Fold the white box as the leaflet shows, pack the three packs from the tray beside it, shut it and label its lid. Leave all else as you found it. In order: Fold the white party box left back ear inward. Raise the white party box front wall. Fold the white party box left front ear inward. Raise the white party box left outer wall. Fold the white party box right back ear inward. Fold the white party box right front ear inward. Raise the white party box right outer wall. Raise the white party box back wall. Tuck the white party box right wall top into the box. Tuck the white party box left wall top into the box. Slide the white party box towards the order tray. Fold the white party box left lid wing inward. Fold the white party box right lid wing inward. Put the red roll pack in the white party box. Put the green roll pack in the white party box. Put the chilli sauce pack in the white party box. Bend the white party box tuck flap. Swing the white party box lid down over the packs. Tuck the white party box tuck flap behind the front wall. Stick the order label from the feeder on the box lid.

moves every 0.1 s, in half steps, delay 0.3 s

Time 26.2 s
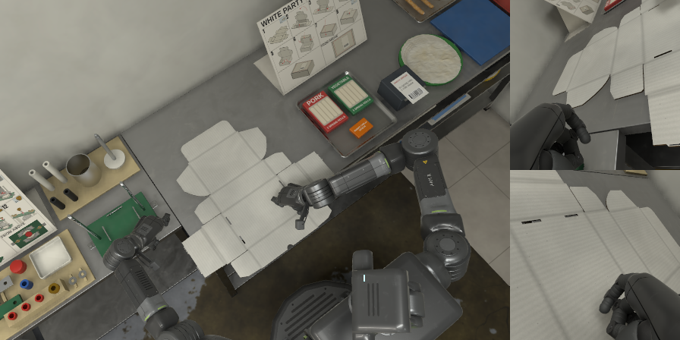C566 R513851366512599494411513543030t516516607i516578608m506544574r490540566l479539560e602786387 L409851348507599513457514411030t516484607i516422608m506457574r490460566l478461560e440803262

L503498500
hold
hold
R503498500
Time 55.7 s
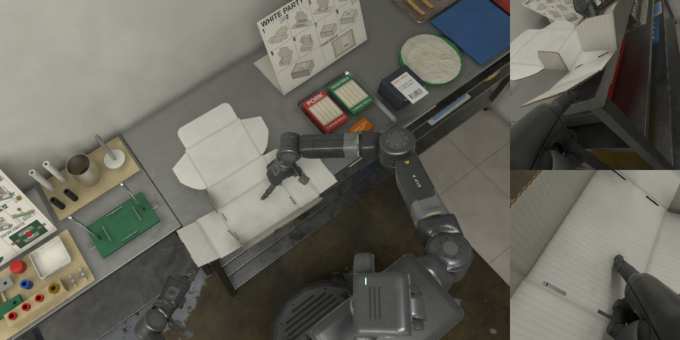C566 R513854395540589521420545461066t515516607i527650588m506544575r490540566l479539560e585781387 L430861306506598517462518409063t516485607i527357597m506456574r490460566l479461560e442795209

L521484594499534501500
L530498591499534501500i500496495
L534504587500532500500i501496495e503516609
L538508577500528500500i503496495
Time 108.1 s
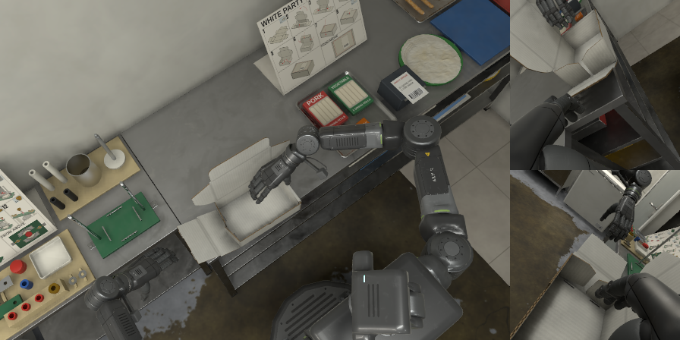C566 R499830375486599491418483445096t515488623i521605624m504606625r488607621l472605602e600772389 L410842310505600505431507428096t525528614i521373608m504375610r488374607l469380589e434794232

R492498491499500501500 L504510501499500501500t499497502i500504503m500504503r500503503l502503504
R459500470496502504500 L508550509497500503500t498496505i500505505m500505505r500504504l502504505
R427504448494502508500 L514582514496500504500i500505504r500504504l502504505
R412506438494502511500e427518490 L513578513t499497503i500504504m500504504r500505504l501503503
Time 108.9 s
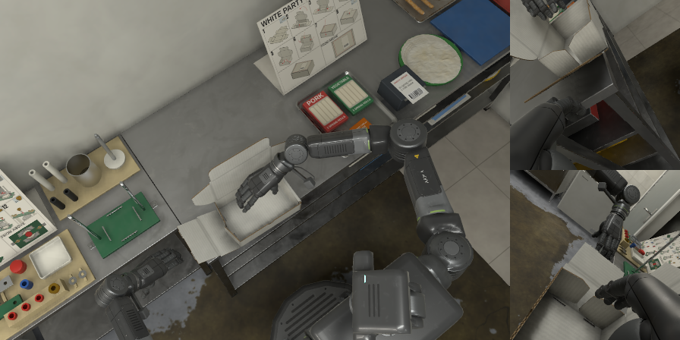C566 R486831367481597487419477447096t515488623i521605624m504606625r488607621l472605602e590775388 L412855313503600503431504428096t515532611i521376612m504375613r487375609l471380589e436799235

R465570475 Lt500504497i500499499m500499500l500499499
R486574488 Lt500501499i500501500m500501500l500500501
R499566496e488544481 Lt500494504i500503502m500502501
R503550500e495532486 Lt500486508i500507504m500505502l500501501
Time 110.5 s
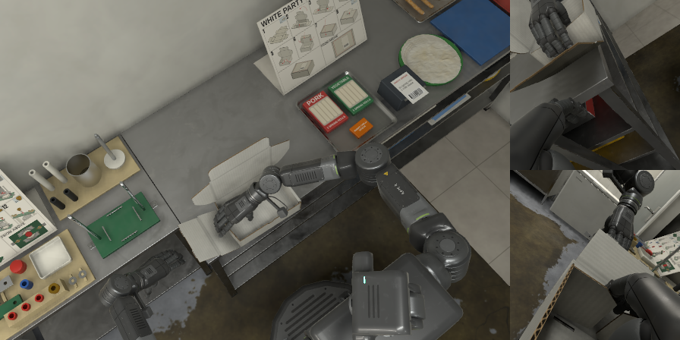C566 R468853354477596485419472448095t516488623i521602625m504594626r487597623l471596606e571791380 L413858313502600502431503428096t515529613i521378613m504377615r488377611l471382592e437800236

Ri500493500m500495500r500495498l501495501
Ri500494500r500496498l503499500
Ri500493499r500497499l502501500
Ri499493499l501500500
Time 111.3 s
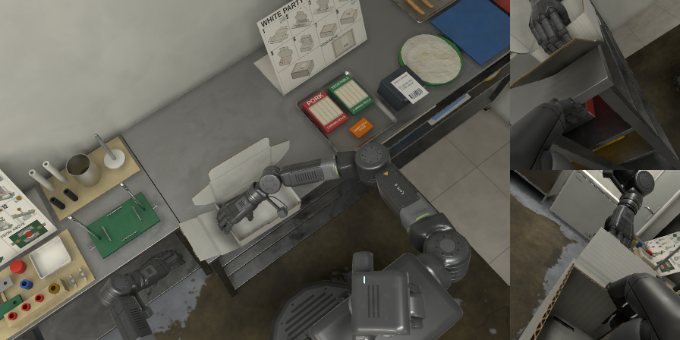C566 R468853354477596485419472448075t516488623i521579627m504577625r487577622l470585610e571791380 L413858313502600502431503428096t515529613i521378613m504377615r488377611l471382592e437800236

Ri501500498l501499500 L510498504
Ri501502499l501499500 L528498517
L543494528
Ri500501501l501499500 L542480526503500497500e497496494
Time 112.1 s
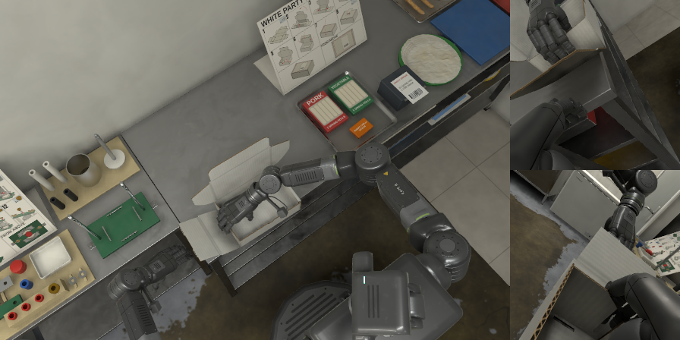C566 R468853354477596485419472448074t516488623i522576625m504577625r487577622l472583610e571791380 L419857317503600503430504428096t515529613i521378613m504377615r488377611l471382591e437801236

L517458514510506490500
L513474510
hold
hold
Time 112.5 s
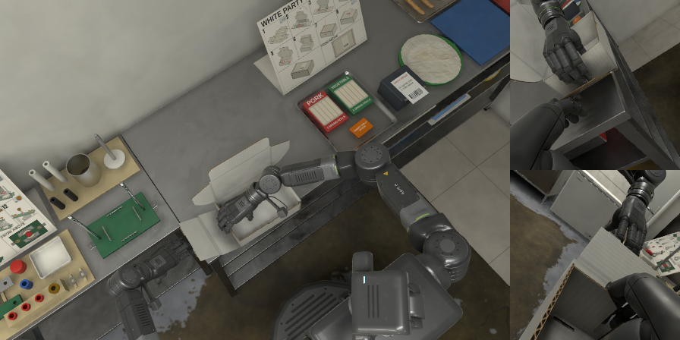C566 R468853354477596485419472448074t516488623i521576625m504577625r487577622l473582610e571791380 L423848320508599508429512430096t515529613i521378613m504377615r488377611l471382591e436799235

hold
R503498500500500500500
hold
L503496500
hold
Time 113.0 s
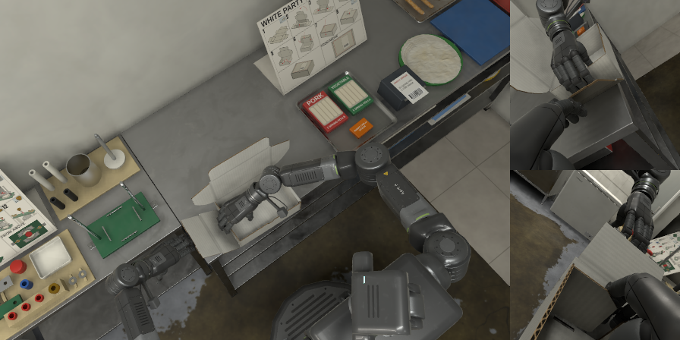C566 R468853354477596485419472448074t516488623i521576625m504577625r487577622l473582610e571791380 L424845322511599510428515432096t515529613i521378613m504377615r488377611l471382591e436799236

hold
R504502499499500504500 L511484506504504496500
R506504500497500506500 L518474513509506492500
R507506502 L517478512
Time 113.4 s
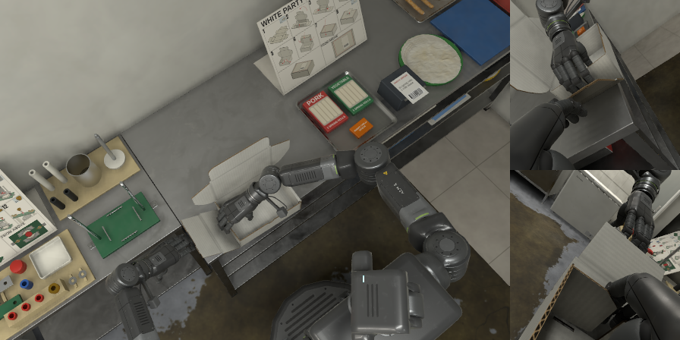C566 R468853355477596485419473448074t515488623i521576625m504577625r487577622l473582610e571791380 L424845322511599510428515432096t515529613i521378613m504377615r488377611l471382591e436799236

L508490506503502497500
hold
hold
Rl500499500
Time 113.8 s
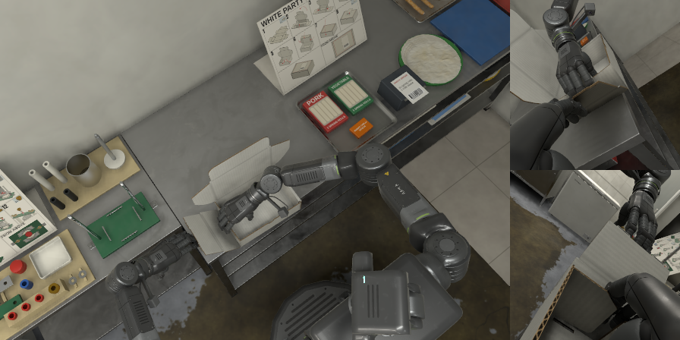C566 R468853354475596485419471449074t515488623i521576625m504577625r487577622l473582610e572792380 L427842324515598514427520434096t515529613i521378613m504377615r488377611l471382591e436799237

R504492499t500510501i500519500m500520500r500520499l499516496
R504464499t500505502i500526500m500526500r500527500
R503436500t500500501m500525499r500520500l500517494
R503420500t500495499r500510499l500510495e505452517
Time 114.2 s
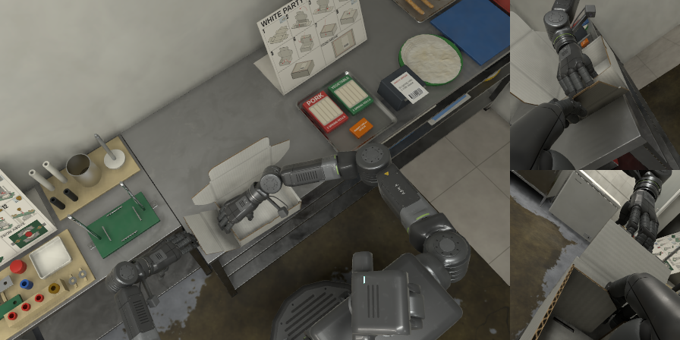C566 R468853354476596485419471449074t515488623i521577625m504577625r487578622l473582610e572792380 L427842324515598514427521435096t515529613i521378613m504377615r488377611l471382591e436799237

R507424502t500496499i500505499r500506499e508448517
R513432507501500499500t500497499
R535450522503500494500
R563472542507502487500
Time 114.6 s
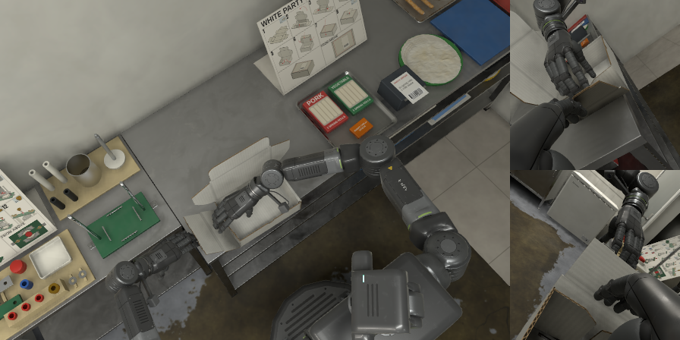C566 R468839355475596484419470449096t515490623i522603625m504605625r487604622l472603603e574783383 L427842324516598514427521435096t515529613i521378613m504377615r488377611l471382591e436799237

R587488558510504482500e558452522 L503498500
R595494564513506479500e561448519
R595494564512506478500e561456514
R594496562512504478500e559464509
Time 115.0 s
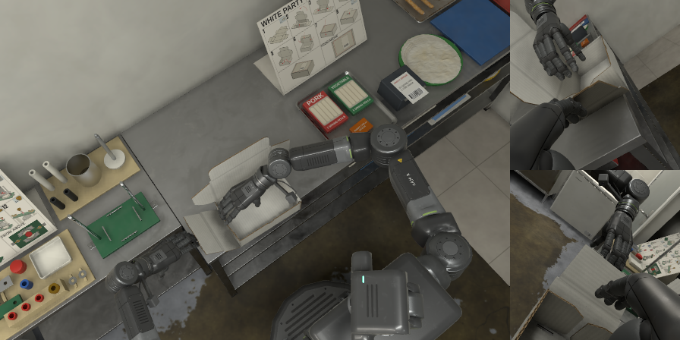C566 R477833361480597488417477449096t515488623i522605624m504606625r487607621l472604602e579776386 L427842324516598514427521435096t515529613i521378613m504377615r488377611l471382591e436799237

R585504559512504480500e551470506
R576520552512504480500
R556544540512504480500
R535574527510504482500
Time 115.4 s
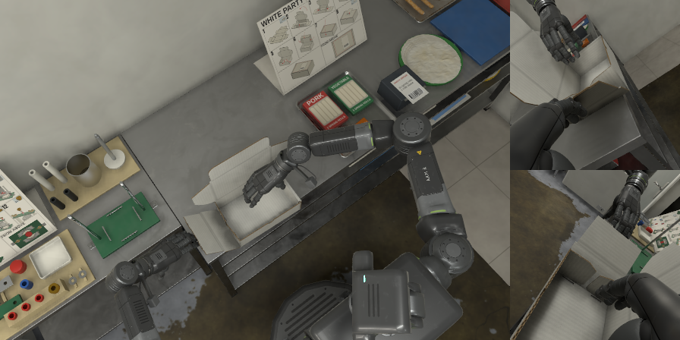C566 R497832374495600497413495451096t515488623i522605624m504606625r487607621l472604602e592767389 L427842324516598514427521435096t515529613i521378613m504377615r488377611l471382591e436799237

R520588514507502485500
R511578509504502490500e475528497
R507558504
R504542501501500499500
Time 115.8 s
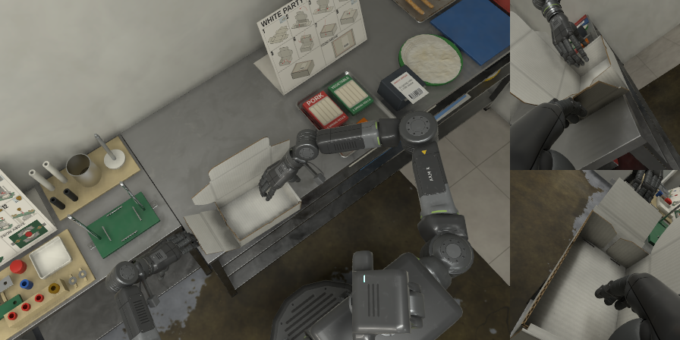C566 R507844382508600504412509453096t515488623i522605624m504606625r487607621l472604602e597766390 L427842324515598514427521435096t515529613i521378613m504377615r488377611l471382591e436800237

R501526499
R500510500
Rm500502501
hold
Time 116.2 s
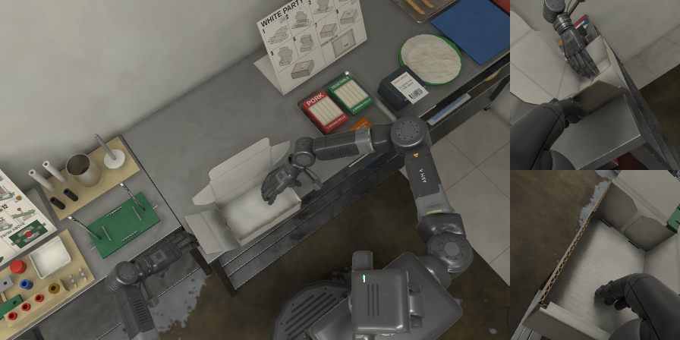C566 R508855383511599506412512454096t515488623i522605624m504604624r487607621l472604602e593772389 L427842324515598514427521435096t515529613i521378613m504377615r488377611l471382591e436799237

Rm500503501
R504508499m499503501
Rm499504501
hold
R504508499501500496500m498505501
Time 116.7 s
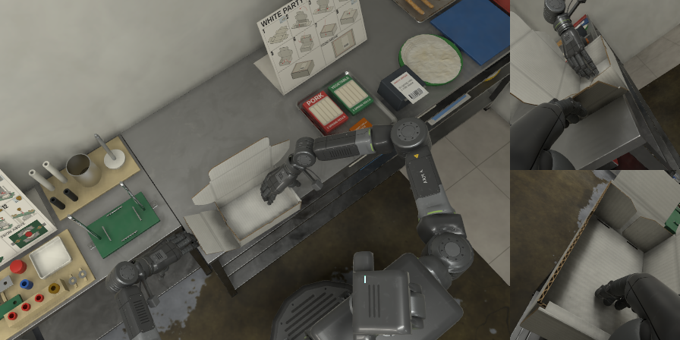C566 R508855383510599506412511454096t515488623i522605624m505604625r487607621l472604602e593773389 L427842324515598514427521435096t515529613i521378613m504377615r488377611l471382591e436799237

hold
Rm498506500
hold
Rm498507500
hold
Rm498507500
Rm498508499 L503496503
L510486510500504500500
L518476519500508500500
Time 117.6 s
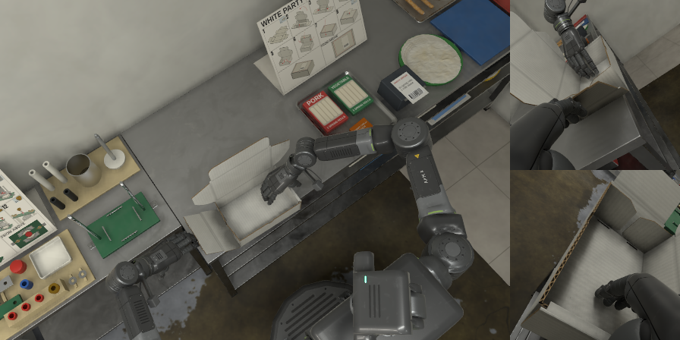C566 R508855383509599506412511454096t515488623i522605624m504604626r487607621l472604602e594773389 L427842324515598514427521435096t515529613i521378613m504377615r488377611l471382591e436799237

Rm498509499 L524472522500508500500
L528472520500506500500
L531472517500504500500
Rm498509499 L535472519500504500500
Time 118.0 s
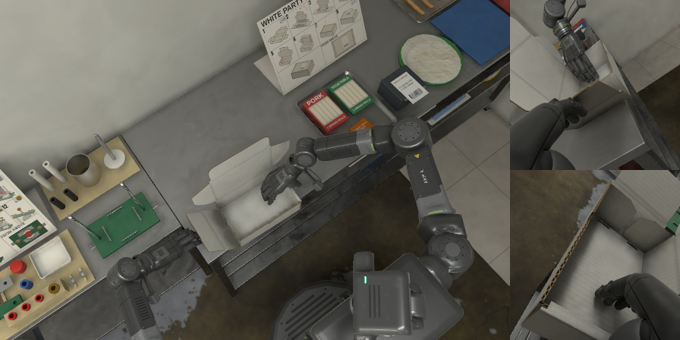C566 R508855383509599506412511454096t515488623i522605624m504604626r487607621l472604602e594773389 L429839326516598513425521437096t515529613i521378613m504377615r488377611l471382591e436799239

L543472525
Rm498510498 L555474531500504500500
L559478535500504500500
Rm499505499 L555482533
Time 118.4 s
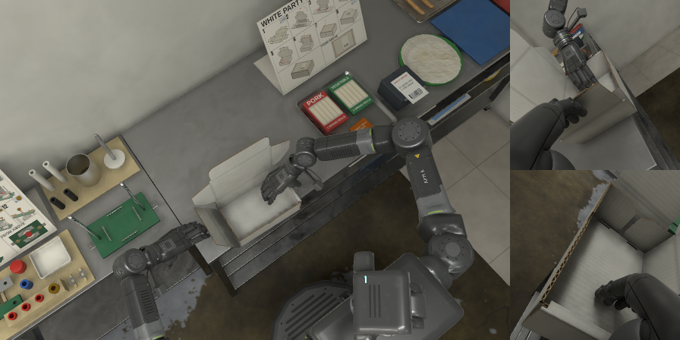C566 R508855383509599506412511454096t515488623i522605624m504605626r487607621l472604602e594773389 L436833330516598513423521440096t515529613i521378613m504377615r488377611l471382591e435798241

Rm500502500 L535488522
Rm500500501 L513494507
Rm500499501
Rm500498501
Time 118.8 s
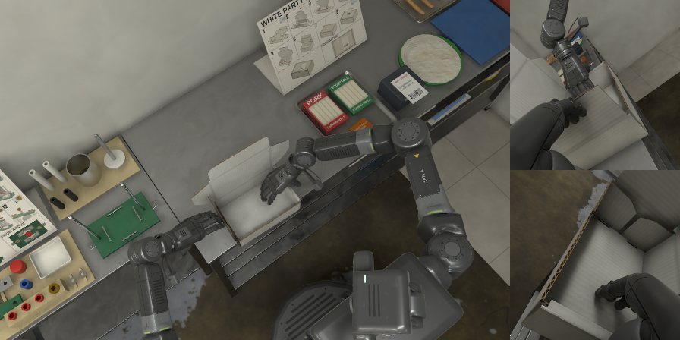C566 R508855383510599506412511454096t515488623i522605624m503612624r487607621l472604602e594773389 L447829337516598512422520441096t515529613i521378613m504377615r488377611l471382591e436799246

Rm500497502
Rm501496502
Rm501495502 L506498503500502500500t500498501i500503502m500504502r500504503l501504503
Rm501494502 L524498516500504500500t500493504i500509506m500509506r500510507l501509507
Rm501494502 L542498529500506500500t500489507i500511508m500512508r500513508l500512509e502502528
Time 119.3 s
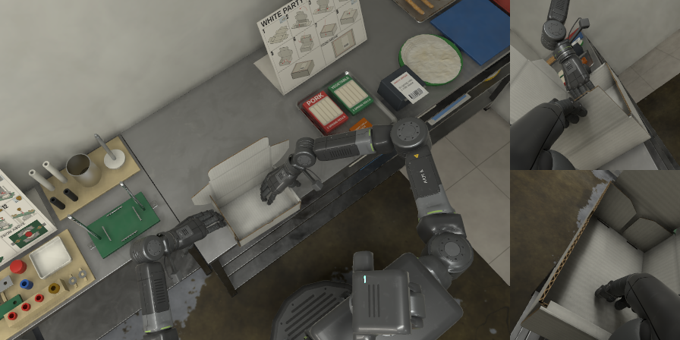C566 R508855383509599506412511454096t515488623i522605624m503611624r487607621l472604602e594773389 L447829337516598513422521441096t515529613i521378613m504377615r488377611l471382591e436800246

Rm501493502 L549500533500506500500i500511507m500511507r500513507l499510507
Rm501493502 L549506533t500494504i500511506m500512505r500512504l499509505
Rm501492502 L549512530t500496502i500512504m500512502r500511502l500510505
Rm501491502 L546518528500500503500t500494503i500511503m500511501r500510501
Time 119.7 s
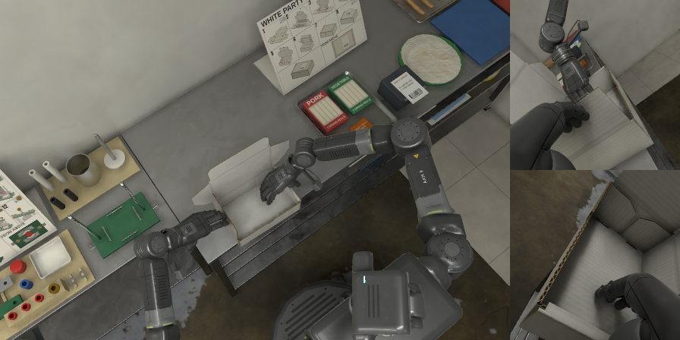C566 R507855383509599506412511454096t515488623i522605624m504610625r487607621l472604602e594773389 L451829340517598512421521443096t515523617i521385619m504385620r488385617l473393600e436800249

L541526525499500504500t500490503i500509501m500511500r500512500l500503501
Rm501490502 L536534520497500506500t500488503i500510500m500513500r500512500l500503501
L529538516t500490502i500511500m500506501r500505500l500505502
Rm501489502 L522540512499500504500t500490500i501505500m500505500r500505500
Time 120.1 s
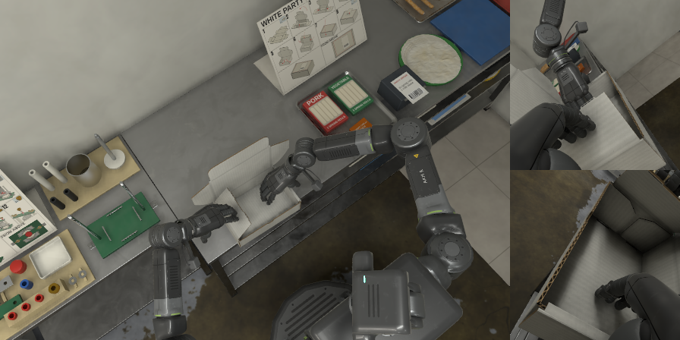C566 R507855383509599506412511454096t515488623i522605624m504610625r487607621l472604602e593773389 L460831346517598512420521444096t515515622i521400625m504400625r488400621l472405607e438802255

Rm501489502 L515538507497500506500t500489500i501505500m500503500
Rm501490502 L511534506496500507500t500498500i500502500m500502500
L507528504496500507500t501487501i500511500m500505500
L504526501497500506500t502474498i499516499m500508499
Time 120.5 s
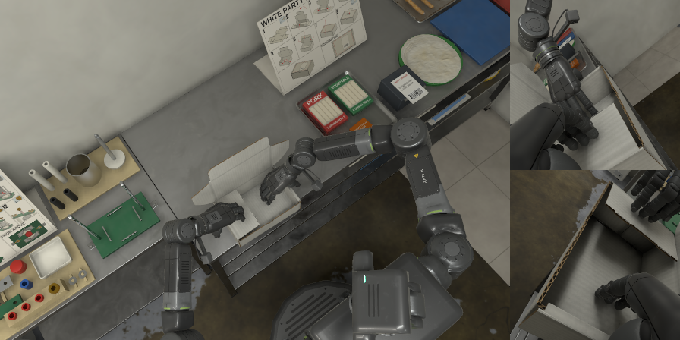C566 R507855383509599506412511454096t515488623i522605624m504608625r487607621l472604602e593773389 L466839350515598511419518444075t515502625i521411625m504412625r488410622l472412609e441806258

L501524499496500504500t501477499m500509500r500508500l500508500
L499524499496500504500t499507499i500494500m500496501r499500500l500500499
L496520499497504503500t499517500i501489500m500493501r500498500l500497499
L497520497501508499500t499516500i501488500l501497500
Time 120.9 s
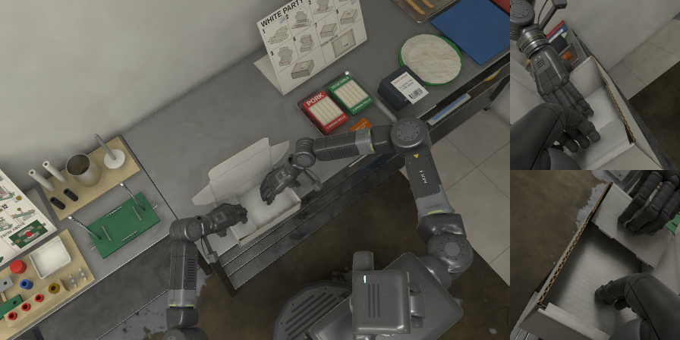C566 R507855383509599506412511454096t515488623i522605624m504606625r487607621l472604602e593773389 L468846351511599508419513444044t516480625i521421625m504419624r488413621l472412610e443808260

L497518497503510497500t500506500i500494500m500498500l501499500
Rm500492501 L499518499503508497500i500497500
L501510499501506499500i500502500l500499500
Li500504500
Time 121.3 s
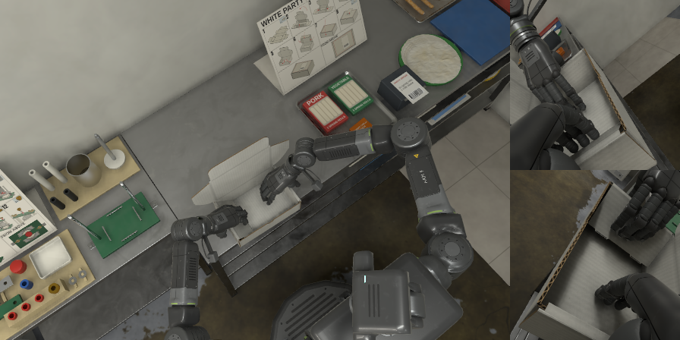C566 R507855383509599506412511454096t515488623i522605624m504606625r487607621l472604602e593773389 L467850351510599507417512446063t515491624i521412625m504413625r488413621l472412609e443808261

Rm500494502 Lm500502500
Li500503500
Li500503500m501502500
Rm500495502 Lt500499500i500499500m500499500r500501500l499500500
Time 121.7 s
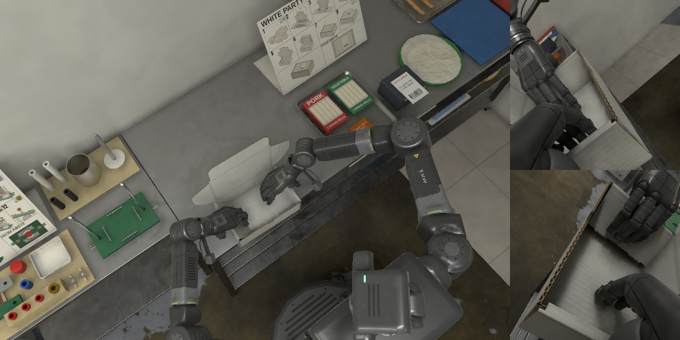C566 R507855383509599506412511454096t515488623i522605624m504604625r487607621l472604602e593773389 L467852351512599508415514450066t515493625i521411625m504412625r488413621l473411609e444809262

Lt502484500r499511500l496501500
Lt502479501i500502500m500501500r496507503l498514503
Rm500496501 Lt502479501i500513501m500510501r496510501l498514503
Lt502483500i502506502m499507503r497512500l499514502
Li503507502m499508502r498515498l500512500
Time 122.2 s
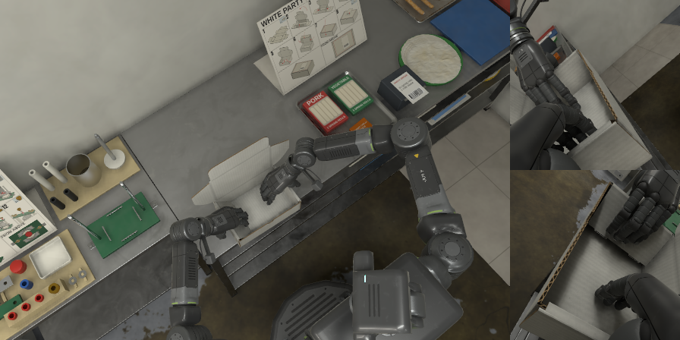C566 R507855383509599506412511454096t515488623i522605624m504604626r487607621l472604602e594773389 L467852351512599508415514450059t516485625i521411625m504412625r487417622l471413610e444809262

Rm500497501 Lt502484496i504507501m500510500r500514497l500509500
Lt501483496i500510500m500512499r502513497l501512499
Lt500483495i498511499m500511498l502513498
Rm499499501 Lt499482495i497511499m500511499l503513498
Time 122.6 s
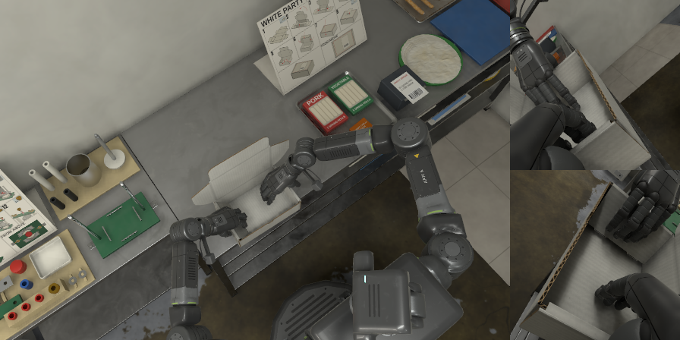C566 R507855383509599506412511454096t515488623i522605624m504604626r487607621l472604602e594773389 L467852351512599507415514450036t517470626i523419627m503419628r482425623l469429612e444809262

Li498511499m501511498l504512497
Lt498481495i499510499m501511498r501505498l504510498
Rm500500501 L500498500
hold
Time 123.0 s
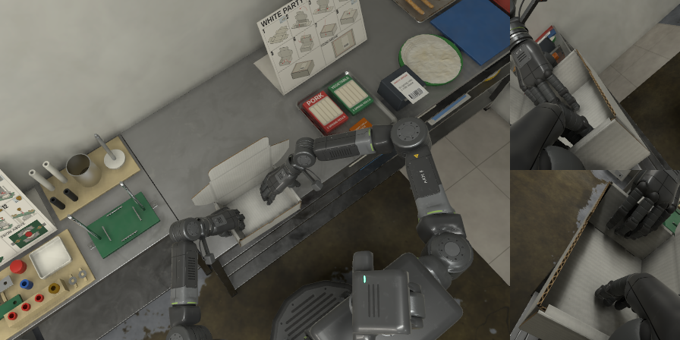C566 R507855383509599506412511454096t515488623i522605624m504604625r487607621l472604602e594773389 L467852350512599507414514450021t518468626i522431627m503432626r483434621l469439612e444809262

Lt496488495r501505498
Rm500500501 Lt495487495r501507497
Lt498484496i499510497m501505498r504498502l503502497
L496500499503498497500t501469490i499516495m501508497r504498502
